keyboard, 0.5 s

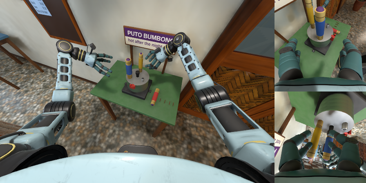R 78 395 512, -64 74 20, -2 25 -97, 45, tips 19 -30 131, 19 30 131, -19 30 131, -19 -31 131. L -174 375 457, 83 55 12, 14 0 -99, 112, tips 18 66 131, 19 -66 131, -19 -66 131, -19 66 131. Camera 627, 0 82 57, 100 0 0

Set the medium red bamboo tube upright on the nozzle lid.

R> d15 f10 s25 i6 q12 l15
